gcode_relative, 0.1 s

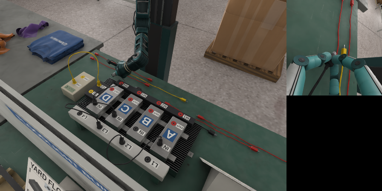R 281 -38 52, -35 -66 -66, -93 28 22, 6, tips 0 -16 151, 3 1 150, -13 8 151. Base. Camera 918 548 769, -57 -36 -74, -55 83 3

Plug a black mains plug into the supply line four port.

G91 G1 X0.7 Y1.1 Z11.2 A1.7 B-1.7 C-2.9 S0.0
